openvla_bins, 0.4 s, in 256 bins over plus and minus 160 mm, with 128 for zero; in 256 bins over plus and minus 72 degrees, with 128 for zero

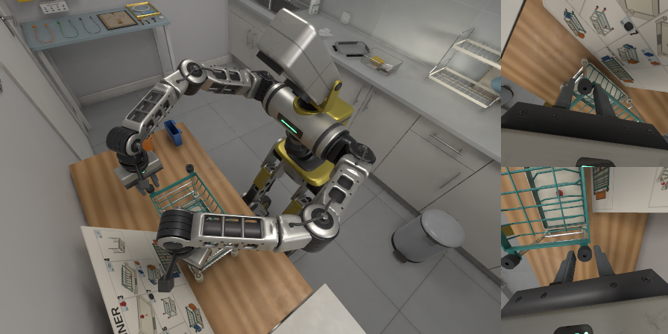R -316 64 722, -7 60 80, -72 52 -45, 35. L -154 242 601, -7 60 79, -90 -38 21, 35. Base. Camera 852, 7 -60 -79

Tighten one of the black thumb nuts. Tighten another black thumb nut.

128 128 128 134 77 60 80 128 128 128 134 77 60 81 128 128 128
